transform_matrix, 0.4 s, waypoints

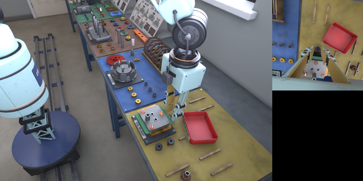R 653 -596 48, 0 0 -100, 1 -100 0, 35. Camera 344 -944 584, 29 66 -69, 92 -40 0
matrix: 1.000 0.012 0.000 0.653 0.012 -1.000 -0.004 -0.596 0.000 0.004 -1.000 0.048; gripper: 0.035

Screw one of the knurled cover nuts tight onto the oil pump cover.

matrix: 1.000 0.012 0.000 0.653 0.012 -1.000 -0.004 -0.597 0.000 0.004 -1.000 0.032
